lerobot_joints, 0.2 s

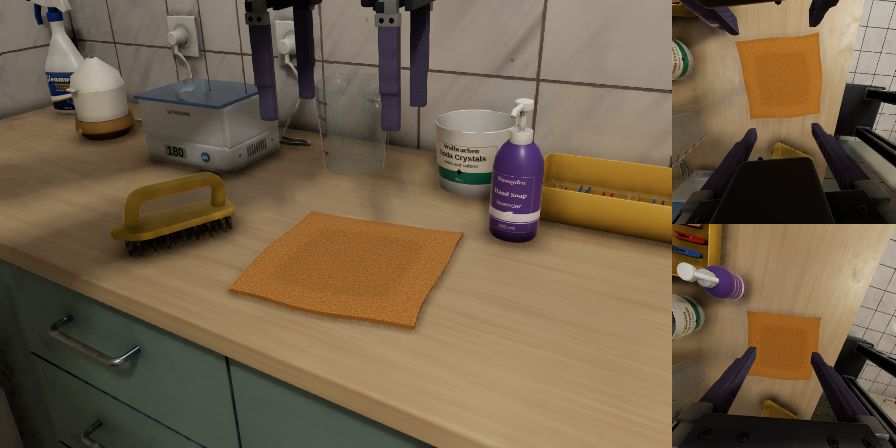R joints 13 74 88 0 -90 -113, 599 -295 199, 0 0 -100, -98 -17 0, 80. L joints -32 95 124 0 -90 -48, 575 -161 199, 0 0 -100, -98 -18 0, 80. Torso joints 828. Camera 49 -584 368, 74 51 -44, 55 -83 -4
{"right_j1.pos": 12.7, "right_j2.pos": 74.1, "right_j3.pos": 87.8, "right_j4.pos": -0.1, "right_j5.pos": -89.9, "right_j6.pos": -112.7, "right_grip.pos": 100, "left_j1.pos": -32.3, "left_j2.pos": 95.2, "left_j3.pos": 124.4, "left_j4.pos": -0.2, "left_j5.pos": -89.9, "left_j6.pos": -47.6, "left_grip.pos": 100, "t1.pos": 827.8}

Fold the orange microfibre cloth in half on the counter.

{"right_j1.pos": 12.7, "right_j2.pos": 74.0, "right_j3.pos": 87.7, "right_j4.pos": -0.1, "right_j5.pos": -89.9, "right_j6.pos": -112.6, "right_grip.pos": 100, "left_j1.pos": -32.2, "left_j2.pos": 95.2, "left_j3.pos": 124.4, "left_j4.pos": -0.2, "left_j5.pos": -89.9, "left_j6.pos": -47.6, "left_grip.pos": 100, "t1.pos": 826.9}
